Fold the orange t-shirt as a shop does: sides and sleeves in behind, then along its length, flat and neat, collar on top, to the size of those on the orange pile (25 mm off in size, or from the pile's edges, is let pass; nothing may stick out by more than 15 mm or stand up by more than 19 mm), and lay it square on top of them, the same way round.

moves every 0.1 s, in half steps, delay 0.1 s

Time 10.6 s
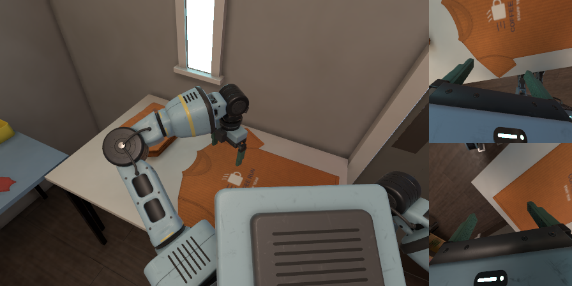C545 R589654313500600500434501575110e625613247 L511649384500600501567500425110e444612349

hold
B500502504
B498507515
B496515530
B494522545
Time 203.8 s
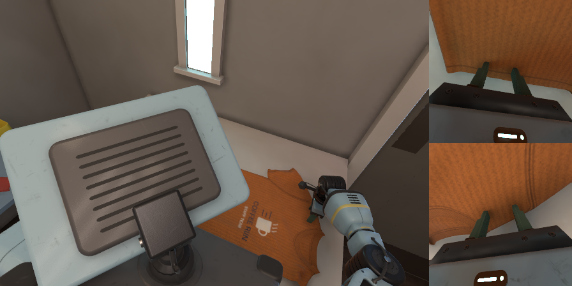C545 R607726369500600500540500592050e599654294 L469725425500600500461500408049e414648376

R500510500
L500508500
R500508500500500500493 L500508500499502502495
R499508497 L499508497
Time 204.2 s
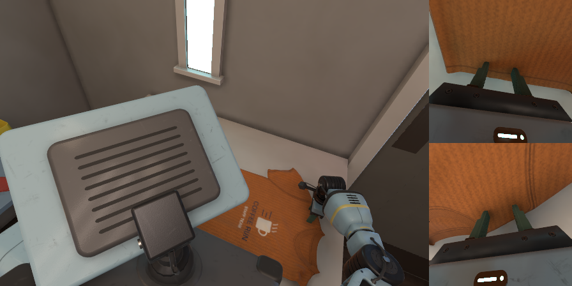C545 R607726369500600500540500592050e599654294 L469725425500600500461501408049e414648376

R498508496500500500490 L498508495500500500493
R498508495 L498508495
R498508495500500500492 L497508494500500500494
R497508494 L497508494
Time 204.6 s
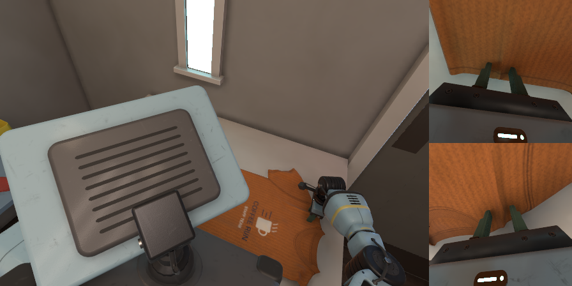C545 R607726368500600500540500592040e600654293 L469725424500600501460501408038e413648376

R497508494500500500495 L497508494499500502495
R499508493 L495508493
R499510493500500500495 L497508494498500499494
R498508492 L497508494
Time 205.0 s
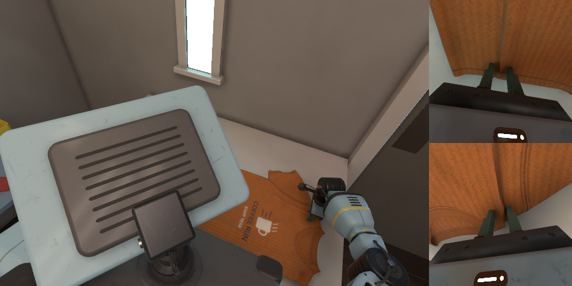C545 R606726367500600500540500592027e601654292 L469725423500600501460500408027e412648376

R497508494498500499494 L497510494499500502494
R497510494 L495510493
R498510495500500500494 L495508493499500502494
R498508492 L495508493
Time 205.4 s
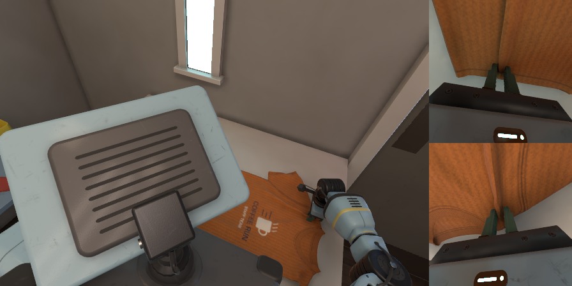C545 R606726366501600500540499592016e602654291 L468725422500600500461500408016e411648375

R498508492497500501497 L496510495500500500497
R498510492 L495510493
R499510493500500500495 L495508493
R498510492 L495508493
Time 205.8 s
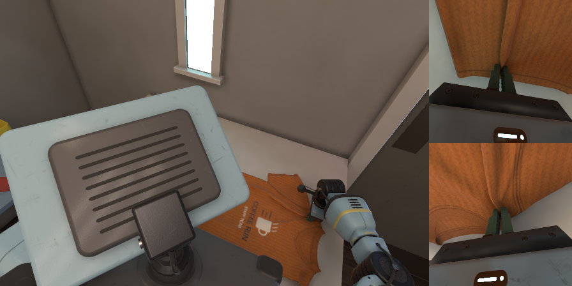C545 R605726365500600500540500592006e602654290 L468725421501600501461501408006e409648375

R498508492 L495510493
hold
R500510496
hold
